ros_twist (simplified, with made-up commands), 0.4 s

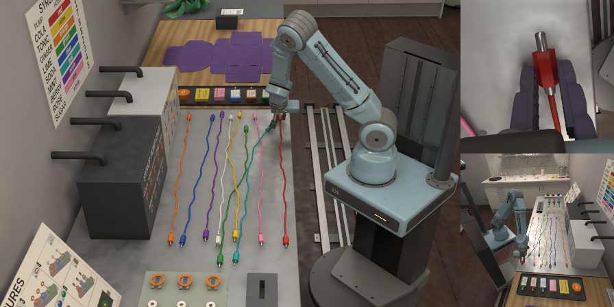R 52 -444 16, -30 -29 -91, -71 71 1, 16. Base. Camera 1356 788 1128, -53 -62 -58, -74 67 -3

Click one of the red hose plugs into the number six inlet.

twist: {linear: {x: 0.018, y: 0.004, z: 0.172}, angular: {x: 0.00, y: 0.00, z: 0.46}}
gripper: {position: 0.000}
cmd_vel: {linear: {x: 0.000, y: 0.000}, angular: {z: 0.000}}
